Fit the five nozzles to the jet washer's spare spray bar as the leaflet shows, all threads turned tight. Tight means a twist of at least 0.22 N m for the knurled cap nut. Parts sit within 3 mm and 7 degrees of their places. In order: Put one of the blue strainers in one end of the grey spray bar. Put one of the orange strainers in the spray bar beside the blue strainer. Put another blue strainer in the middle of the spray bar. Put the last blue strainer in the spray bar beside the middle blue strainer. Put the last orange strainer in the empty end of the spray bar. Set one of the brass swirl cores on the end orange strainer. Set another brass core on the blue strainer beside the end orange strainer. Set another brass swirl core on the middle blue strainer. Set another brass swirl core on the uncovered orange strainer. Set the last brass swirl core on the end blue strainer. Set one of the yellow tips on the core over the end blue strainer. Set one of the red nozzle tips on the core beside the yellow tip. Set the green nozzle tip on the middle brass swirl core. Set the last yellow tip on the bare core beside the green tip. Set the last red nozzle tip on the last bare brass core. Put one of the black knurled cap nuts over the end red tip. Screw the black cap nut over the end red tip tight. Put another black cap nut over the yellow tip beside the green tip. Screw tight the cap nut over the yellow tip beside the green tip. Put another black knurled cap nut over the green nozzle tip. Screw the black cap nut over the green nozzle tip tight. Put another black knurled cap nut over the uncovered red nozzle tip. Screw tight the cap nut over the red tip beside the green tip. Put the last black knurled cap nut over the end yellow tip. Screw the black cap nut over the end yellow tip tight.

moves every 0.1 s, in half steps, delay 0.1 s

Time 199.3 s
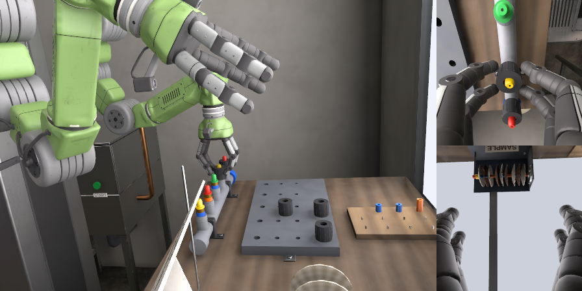C515 R511508357580557483521500598126t518426647i518574647m482574647r482426647e427535399 L493580490500600500404500528025t518521647i518479647m482479647r482521646e425540518

Lt500494500i500505500m500505500r500495500
Lt500495500i500505500m500505500r500496500
Lt500498499i500504499m500503499r500496499
L498500501500508500500t500494497i500511496m500510496r500489496
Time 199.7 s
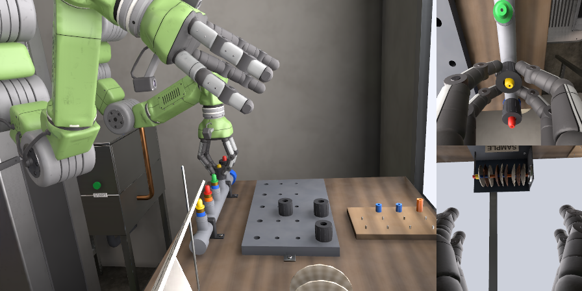C515 R511508357580557483521500598126t518426647i518574647m482574647r482426647e427535399 L493580490500600500404500529015t518514647i518484647m482485647r482514647e425540518

L498500501500546500500t500491495i500515493m500514493r500485493
L498500501500588500500t500492496i500513494m500511495r500487494
L498498501499608498500t500492497i500514495m500511496r500487495
L498498501497612499500t500489496i500517493m500515494r500484493
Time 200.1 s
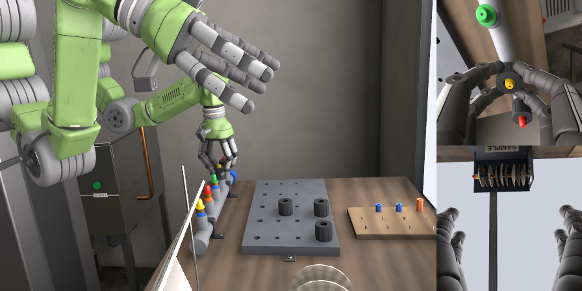C515 R511508357580557483521500598126t518426647i518574647m482574647r482426647e427535399 L494580490500600500425500566010t519512645i518486646m482488645r482511645e425538518

L498498501500614500500t499487495i500521491m500518492r500480491
L498498501500614500500t499486494i500522489m500519491r500479490
L498498501500614500500t499489495i500521490m500518492r500481491
L496498501500612500500t499490495i500518492m500515493r500484492
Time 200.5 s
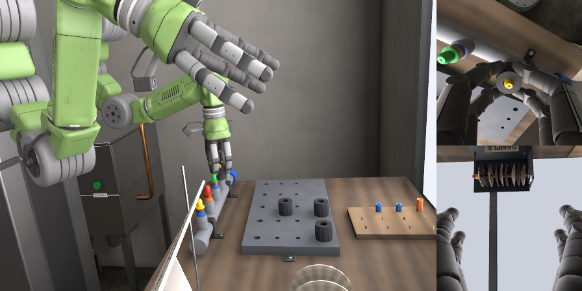C515 R511508357580557483521500598126t518426647i518574647m482574647r482426647e427535399 L494580490500600500488500599008t519511645i518487646m482489645r482510645e424536518

L496498501500612500500t499491496i500516493m500514494r500485493
L496498501500614500500t499492497i500515494m500513495r500486494
L496498501500614500500t499492497i500514494m500512495r500487494
L496498501500614500500m500511495r500487495
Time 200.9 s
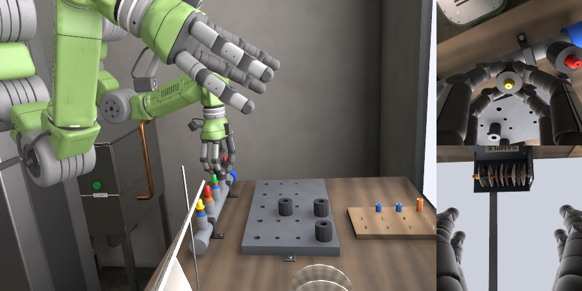C515 R511508357580557483521500598126t518426647i518574647m482574647r482426647e427535399 L494580490500600500573500569009t519511646i518487646m482489645r482511645e423531518

L496498501500612500500t499493497i500513495m500510496r500488495
L497498503499612498500
L497498503499614498500i500512495m500509496r500488495e498494501
L497498503500614500500t499494497r500489495e502502499
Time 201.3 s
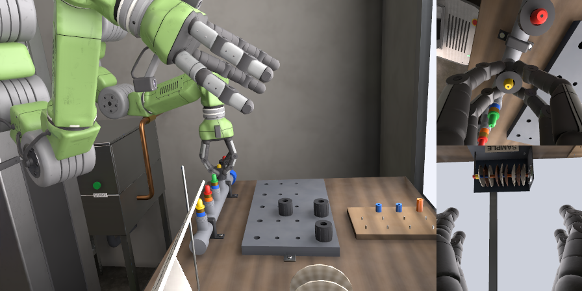C515 R511508357580557483521500598126t518426647i518574647m482574647r482426647e427535399 L494580490500600500600500493009t519512646i518487646m482489645r482511646e423528519

L499498503500614500500i501511495
L499498503500612500500m501508497e502498499
Re500502500 L499498503500612500500t499493497i501512495m501509496r501488495e502506499
L499498503500614500500t499492497i501513495m501510496r501487495
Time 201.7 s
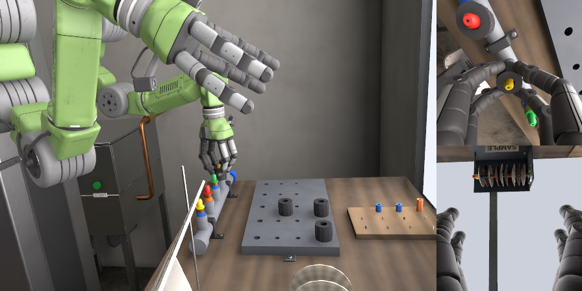C515 R511509357580557483521500598126t518426647i518574647m482574647r482426647e428535398 L493581490500600500562500422009t519512646i518487646m482489645r482511646e423529519

Re498498501 L499498503500614500500i501514494m501511495r501486494e500500500
L499498503499614498500i501514494m501511495r501486494
L499498503499614498500i501513494r501486494
L498498501500612500500m501510496
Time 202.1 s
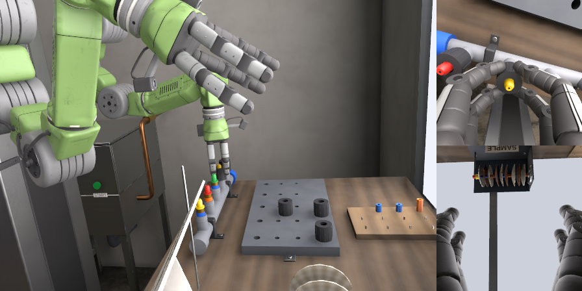C515 R511509357580557483521500598126t518426647i518574647m482574647r482426647e427535399 L493581490500600500483500401009t519512646i518487646m482489645r482511646e422527519

L498498501500612500500i501513495m501510496r501487495
L498498501500606500500
L499498503500568500500
L498498501500526500500t499493497i501512495m501509496r501488495
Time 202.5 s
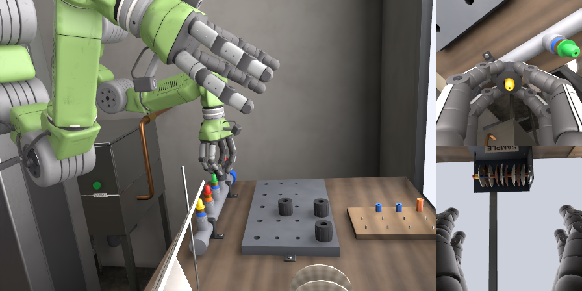C515 R511508358580557483521500598126t518426647i518574647m482574647r482426647e427535399 L493581490500600500419500441009t519512646i518487646m482489645r482511646e422524519

Lt499495498i501510496m501507497r501491496
Lt499497499i501508497m501504498r501493497
Li501508497m501505498r501493497
Li501508497m501505498r501493497
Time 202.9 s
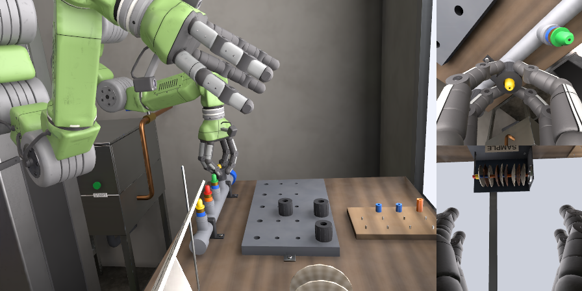C515 R511508357580557483521500598126t518426647i518574647m482574647r482426647e427535399 L493581490500600500417500444010t519512646i518486646m482488646r482511646e422524519

Lt499496498i501508497m501505498r501493497
L500498500
hold
Lt499495498i501509496m501507497r501491496
Lt499493497i501512495m501509496r501488495
Lt500492497i501514494m501511496r501487494
Lt500496498i500507497m500505498r500493497
Lt500501500i500499500m500499500r500501500
Le502508499
Lt500502500i500498500m500498500r500502500
L500498500500494500500t500502500i500498500m500498500r500502500
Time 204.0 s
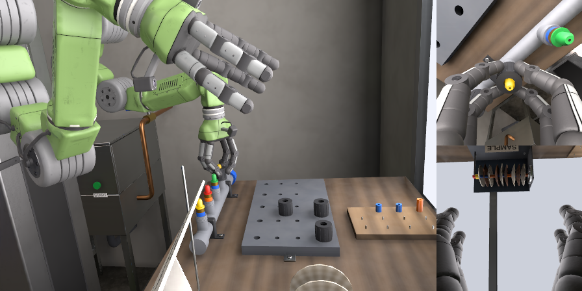C515 R511508358580557483521500598126t518426647i518574647m482574647r482426647e428535398 L493581490500600500417500444012t519513646i518485646m482487646r482513646e422524519

L500498500500482500500t500503500i500497500m500497500r500503500
L498498501500452500500t499508500i500493500m500492500r500509500
L497498499500414500500t499509501m500490501r500511501
L499500498500390500500t500505501i500496501m500494501
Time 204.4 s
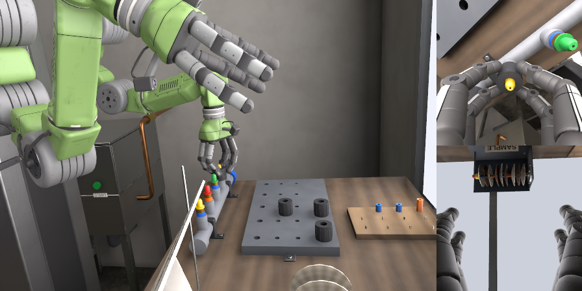C515 R511508358580557483521500598126t518426647i518574647m482574647r482426647e428535398 L494580490500600500433500426024t518520646i518480646m482482646r482518646e423526519

L498500501500382500500t500501500i500499500r500503500
L499500503500380500500t500499500r500499500
L499500503500378500500
L496500501500378500500
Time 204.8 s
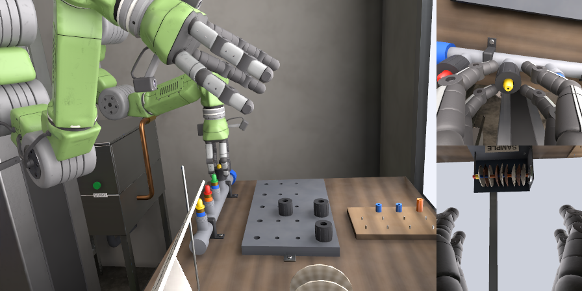C515 R511508357580557483521500598126t518426647i518574647m482574647r482426647e428535398 L494581490500600500513500401028t518522646i518478646m482478647r482523646e423531518

L498498501500380500500
L498498501500380500500
L499500503500380500500
L499500503500380500500
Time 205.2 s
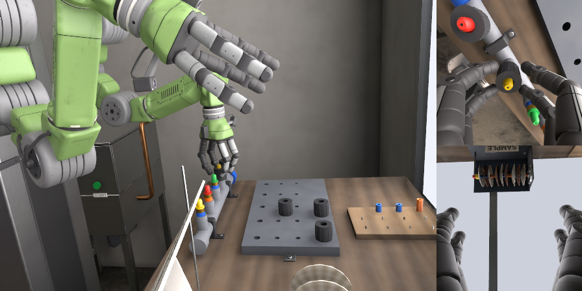C515 R511508357580557483521500598126t518426647i518574647m482574647r482426647e428535398 L494580490500600500585500448028t518522647i518478646m482478647r482522646e424536518

L498500501500380500500
L498500501501380502500
L498500501501380502500
L498498501500380500500e504504499
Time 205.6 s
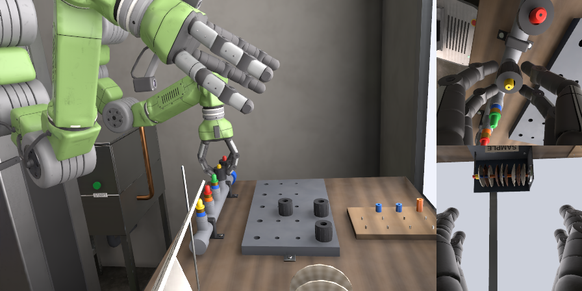C515 R511508357580557483521500598126t518426647i518574647m482574647r482426647e428535398 L493581490500600500594500533028t518522647i518478646m482478647r482522646e426541518

L498498501500380500500e500494500
L499498503500380500500e500496500
L499500503500380500500e502500499
L498500501500380500500
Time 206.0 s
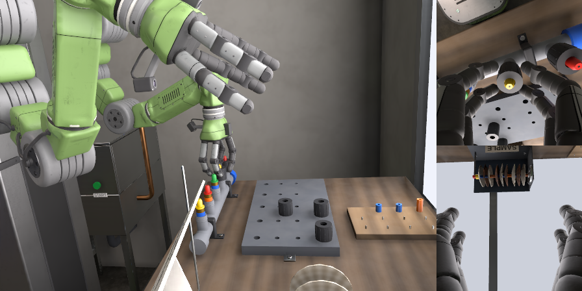C515 R511509357580557483521500598126t518426647i518574647m482574647r482426647e427535399 L493580490500600500545500589028t518522647i518478646m482478647r482522646e425540518

L498500501500380500500e502504499
L500500500500380500500e502498499
L499498503500378500500e500496500
L499500503500378500500e500502500
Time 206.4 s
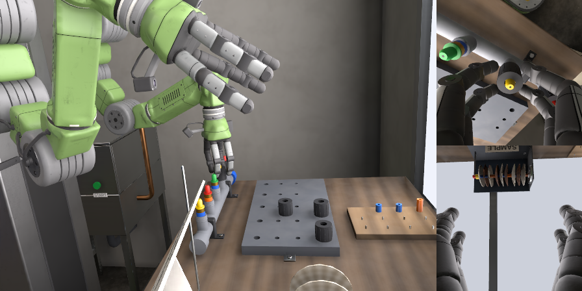C515 R511508357580557483521500598126t518426647i518574647m482574647r482426647e427534399 L494581490500600500450500586028t518522647i518478646m482478647r482522646e426540518

L498500501500380500500e500502500
L498498501500406500500
Re502500499 L498498501499454498500e498498501
L499500503499488498500
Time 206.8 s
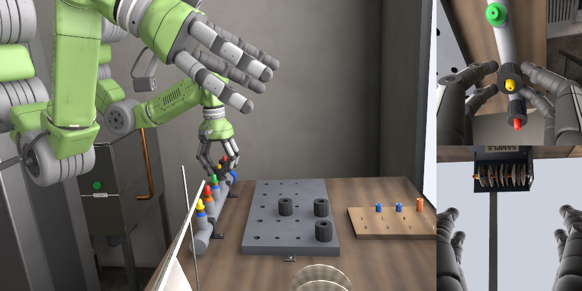C515 R511508357580557483521500598126t518426647i518574647m482574647r482426647e427534399 L494581490500600500406499533028t518522647i518478646m482478647r482522646e426541517

hold
hold
L498498501
Lt500497500i500502500m500503500r500498500
Lt500492500i500508500m500508500r500492500
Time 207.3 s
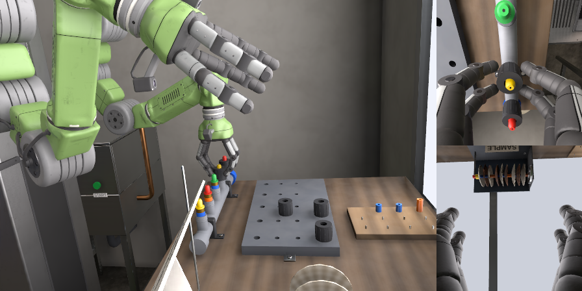C515 R511508357580557483521500598126t518426647i518574647m482574647r482426647e427535399 L494580490500600500404500528028t518522647i518478646m482478647r482522646e425540518

Lt500495500i500509500m500505500r500495500
Lt500495500i500504500m500505500r500495500
Lt500498500i500501500
Lt500493497i500510496m500511496r500489496
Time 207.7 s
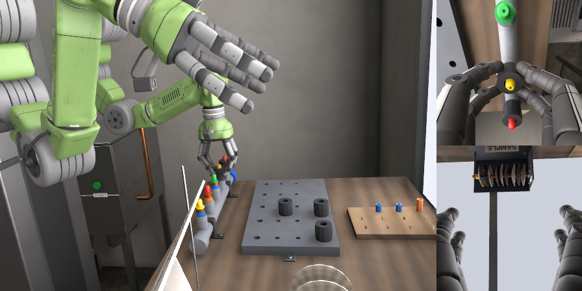C515 R511508357580557483521500598126t518426647i518574647m482574647r482426647e427535399 L494581490500600500404500528014t518515647i518485646m482484647r482516647e425540518

L498500501500506500500t500486493i500520490m500521490r500479490
L498500501500546500500t500483491i500525487m500525487r500474487
L498498501500588500500t500485493i500522489m500522489r500476488
L498496501500608500500t500485493i500522489m500522489r500476488
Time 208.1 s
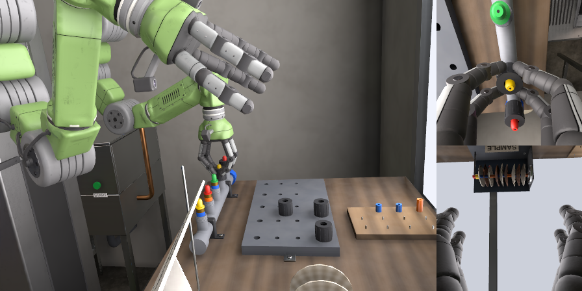C515 R511509357580557483521500598126t518426647i518574647m482574647r482426647e427535399 L494581490500600500412500548006t519511644i518489644m482489645r482512645e425539518

L498496501500614500500t499486494
L498496501500614500500
L496496501500614500500t499487494i500521490m500520490r500478489
L498496501500614500500t499488494i500520491m500519491r500479490
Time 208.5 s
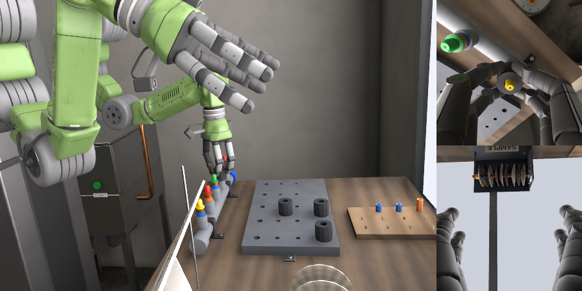C515 R511508357580557483521500598126t518426647i518574647m482574647r482426647e427535399 L494581490500600500476500597005t520510645i518489645m482490645r482512645e424536518

L498498501500612500500t499489495i500519492m500518492r500481491
L498498501500612500500t498490495i500518492m500516492
L498498501500614500500t498490496i500517492m500515493r500483492
L499498503500614500500t498491496i501516493r501484493
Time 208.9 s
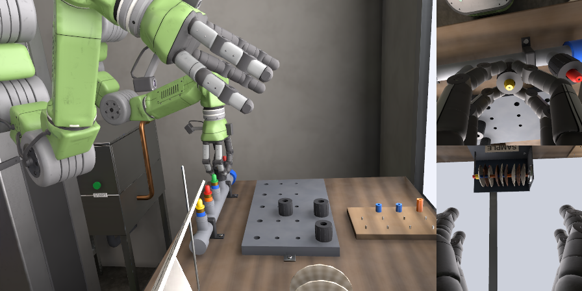C515 R511508357580557483521500598126t518426647i518574647m482574647r482426647e427535399 L494581490500600500556500583006t519510645i518489645m482490645r482512645e424532518

L499498503499612498500m501514494
L498498501499612498500t499491496i501515493m501513494r501485493
L498498501500614500500i501515493m501513494e500496500
L498498501500614500500t499492496i501514494m501513494r501486494
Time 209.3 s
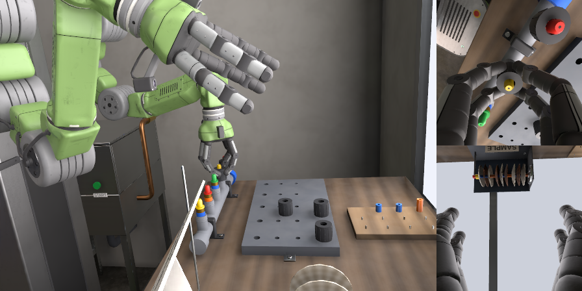C515 R511508357580557483521500598126t518426647i518574647m482574647r482426647e427535399 L493581490500600500597500525006t519511645i518488645m482489645r482512645e423529519

L498498501500614500500i501514494m501512495r501486494e502500499
L498498501500614500500i501514494m501512495r501486494e502502499
L498498501500612500500i501514494m501512495r501486494
L498498501500614500500i501515494m501513494r501486494e500496500
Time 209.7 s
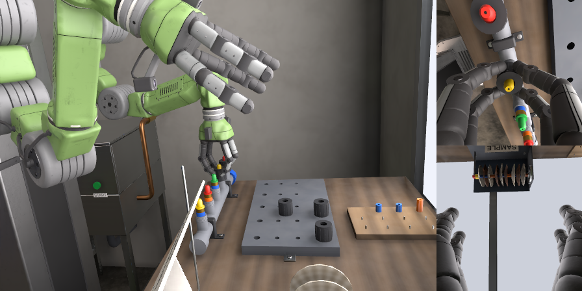C515 R511508358580557483521500598126t518426647i518574647m482574647r482426647e428535398 L493581490500600501578500437007t519511645i518488645m482489645r482512645e423529519

L498498501500614500500e502504499
Re499500503 L498498501498614501500
Re497498503 L498498501498612501500e502502499
L498498501500614500500i501515493m501513494r501485494
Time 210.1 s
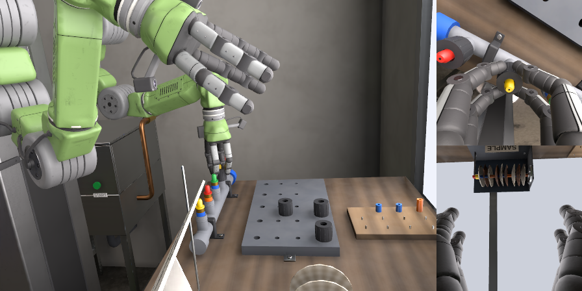C515 R511508358580557483521500598126t518426647i518574647m482574647r482426647e428535398 L494581490500600500505500400007t519511645i518488645m482489645r482512645e423529519

Re498502501 L498498501499614498500i501515493m501513494r501485494e500506500
L497498499500614500500i501515493m501513494r501485493
L498498501500606500500i501515493m501513494r501485493
L498498501498566501500i501515493m501513494r501485493
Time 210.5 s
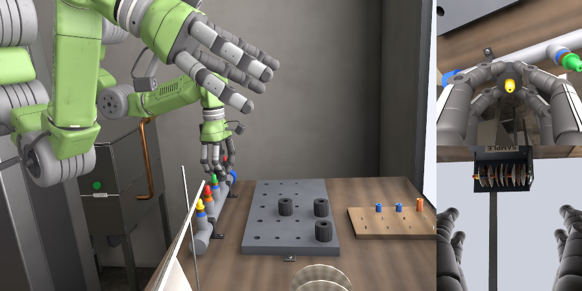C515 R511508358580557483521500598126t518426647i518574647m482574647r482426647e427535399 L494581490500600501430501428006t519511645i518488645m482489645r482512645e423528519

L498498501498524501500i501515493m501513494r501485494
L497498499500504500500t498494498i501512495m502510496r502488495
Lt498496499i502510496m502508497r502491496
Lt499495498i502511495m502509496r502490495
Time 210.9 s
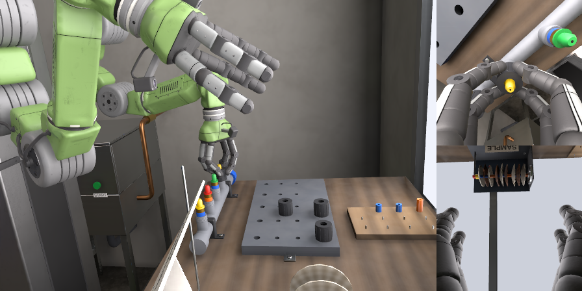C515 R511508357580557483521500598126t518426647i518574647m482574647r482426647e427535399 L494581490500600500417500444007t519511645i518488645m482489645r482512645e423527519

Lt499495498i501509497m501507497r501491497
Lt500498499i500503499m500503499r500497499
Lt500501500i500499500m500499500r500501500
Lm500499500
L498498501500498500500t500502500i500499500m500499500r500502500
L498498501500488500500t500503500i500498500m500498500r500502500
L498498501500470500500t499507500i500494500m500493500r500506500
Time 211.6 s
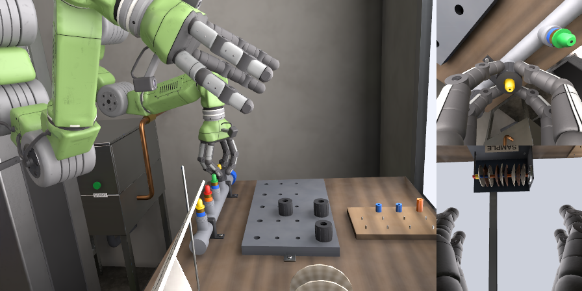C515 R511508357580557483521500598126t518426647i518574647m482574647r482426647e427535399 L494581490500600500419500441012t519514646i518486646m482486646r482515646e423527519

L498500501500434500500t499508500i500492500m500491500r500508500
L499500503500400500500t499506501i500492501m500491501r500507501
L499500503500382500500i500497501m500496501r500503501
L498500501500380500500m500499500
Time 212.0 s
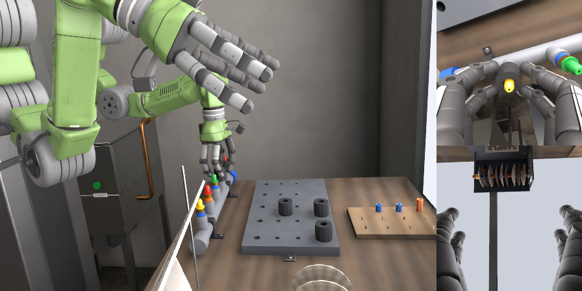C515 R511508357580557483521500598126t518426647i518574647m482574647r482426647e427535398 L494581490500600500471500404028t518522646i518477647m482477647r482522646e423531519

L498500501500380500500m500501500
L498498501500378500500
L498498501500378500500
L499500503500380500500
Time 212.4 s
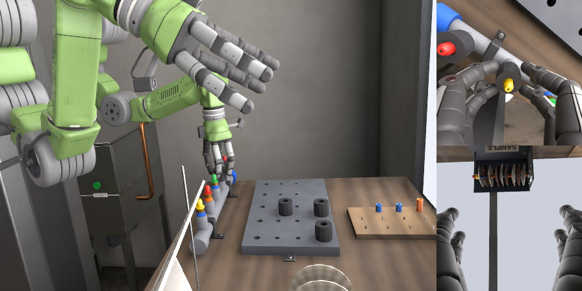C515 R511508357580557483521500598126t518426647i518574647m482574647r482426647e427535398 L494581490500600500547500412028t518522647i518478647m482478647r482522647e424534518

L499500503500380500500
L498500501500380500500
L498500501500380500500
L498498501500380500500
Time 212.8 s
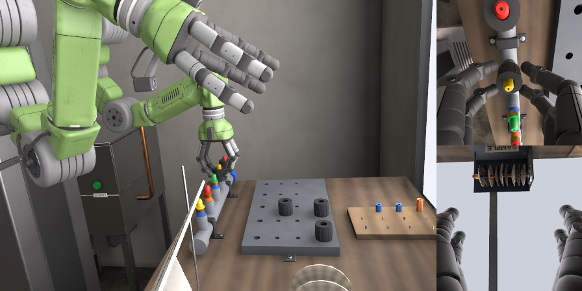C515 R511508357580557483521500598126t518426647i518574647m482574647r482426647e427535399 L493581490500600500600500491028t518522647i518478647m482478647r482522647e425540518

L498498501500378500500e504504499
L498500501501378502500
L499500503500380500500e502498499
L499500503500380500500e502500499
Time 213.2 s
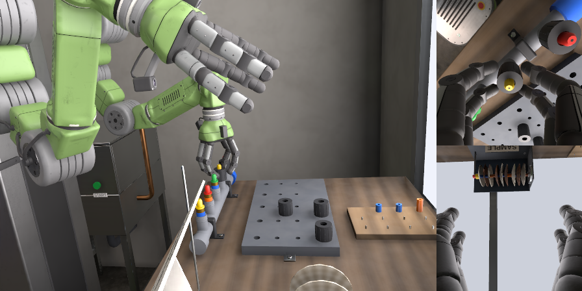C515 R511508357580557483521500598126t518426647i518574647m482574647r482426647e427534399 L494581490500600500569500572028t518522647i518478647m482478647r482522647e425541518

L498500501500378500500e502500499
L498500501498378501500e502502499
L498498501500380500500e502500499
L499498503500380500500e502498499
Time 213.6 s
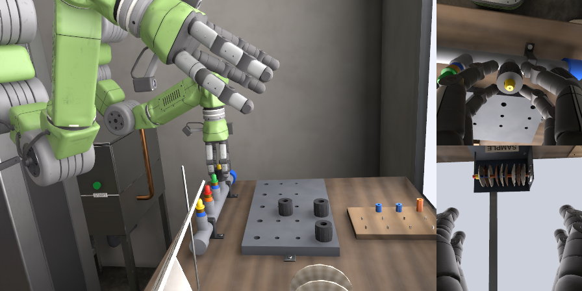C515 R511508357580557483521500598126t518426647i518574647m482574647r482426647e427534399 L493581490500600500488500599028t518522647i518478647m482478647r482522647e426541518

L499498503500380500500e500500500
L499500503500378500500e500500500
L498500501500378500500e500500500
L498498501499388498500e500498500
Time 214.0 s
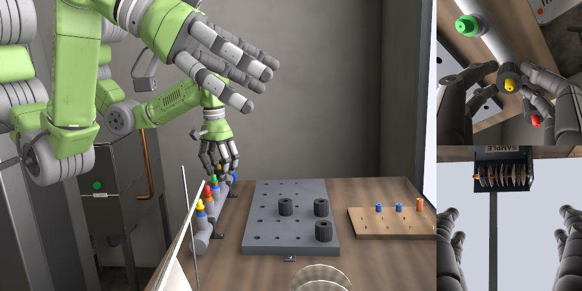C515 R511508357580557483521500598126t518426647i518574647m482574647r482426647e427534399 L494581490500600500415500553028t518522647i518478647m482478647r482522647e426541518

L498500501499428498500
L498500501500472500500
hold
hold
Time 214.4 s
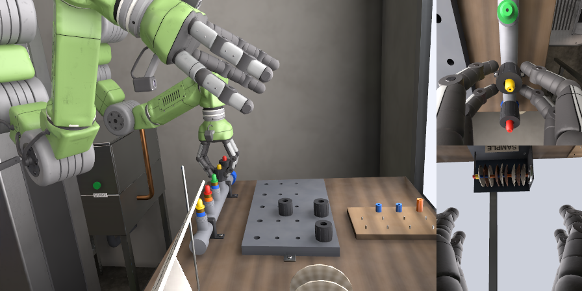C515 R511508357580557483521500598126t518426647i518574647m482574647r482426647e427534399 L494581490500600500403500523028t518522647i518478647m482478647r482522647e425541518

Lt500497500i500503500m500503500r500497500
Lt500495500i500505500m500505500r500495500
Lt500495500i500505500m500505500r500495500
Lt500495500i500505500m500505500r500495500
Lt500495500i500505500m500505500r500495500
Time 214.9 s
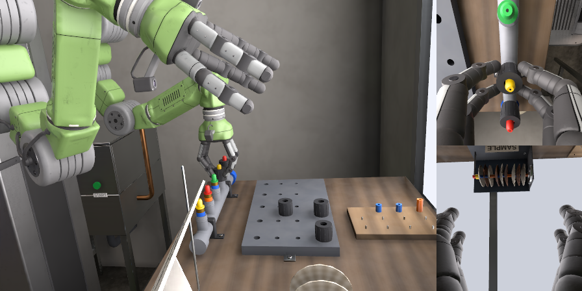C515 R511508357580557483521500598126t518426647i518574647m482574647r482426647e427534399 L494581490500600500403500524018t518517647i518483647m482482647r482517647e425541518

L499498503500508500500t500499499i500502499m500502499r500498499
L499498503500548500500t500492497i500512495m500512495r500488495
L498500501500592500500t500486493i500521490m500521490r500479490
L498500501500612500500t500488495i500518492m500516493r500483492
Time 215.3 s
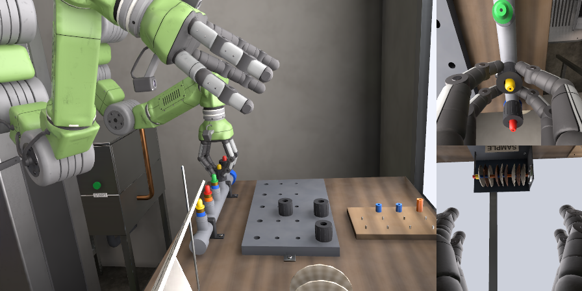C515 R511508357580557483521500598126t518426647i518574647m482574647r482426647e427534399 L494581490500600500411500546010t518513646i518487646m482487645r482513646e425540518

L498498501500616500500t500488495i500518492m500516493r500482492
L498498501500618500500t500488495i500520491m500518492r500480491
L498498501498618501500t499486493i500522489m500520490r500478489
L498498501498618501500t499487494m500519491r500479490
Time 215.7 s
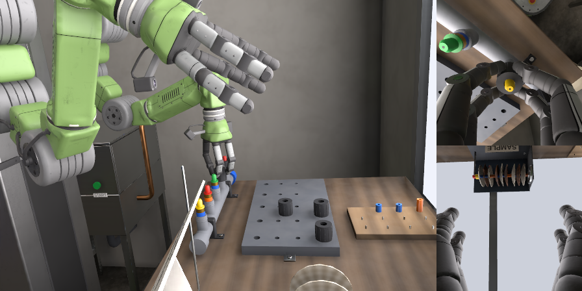C515 R511508357580557483521500598126t518426647i518574647m482574647r482426647e427534399 L494582490500600500476500597007t519511645i518488645m482489645r482512645e424536518

L499498503499618498500t499488494i500520490m500516492r500480491
L499498503499618498500t499489495i500519491m500515493r500481492
L498498501500618500500
L498498501500616500500t499490495i500518491r500483492
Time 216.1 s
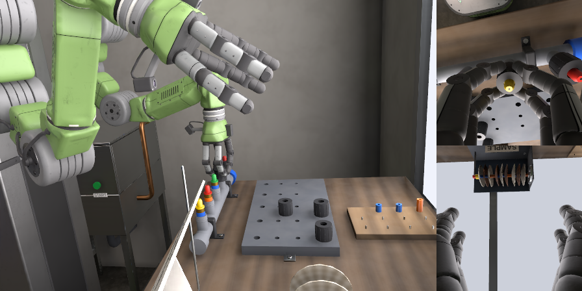C515 R511508357580557483521500598126t518426647i518574647m482574647r482426647e427534399 L494582490500600500559500581007t519511645i518488645m482489645r482512645e423532518

L499498503500616500500i500518492m500514494
L499498503500618500500t499490496
L499498503499618498500t499491496i501517492m501514494r501484493
L498498501499618498500i501518492m501514494r501484493e498498501
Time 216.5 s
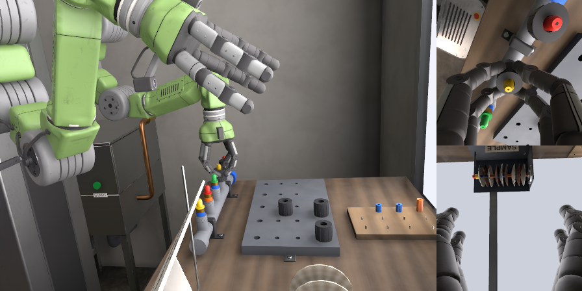C515 R511508357580557483521500598126t518426647i518574647m482574647r482426647e427534399 L494582490499600500600501508007t519511645i518488646m482489645r482512645e423529519

L499498503500618500500i501517492m501513494r501485493e502504499
L499498503500618500500e502502499
L501498502500618500500t498492496i501517492m501511495r501485493e500500500
L501498502499618498500t498493497i500515494m500512495r500486494
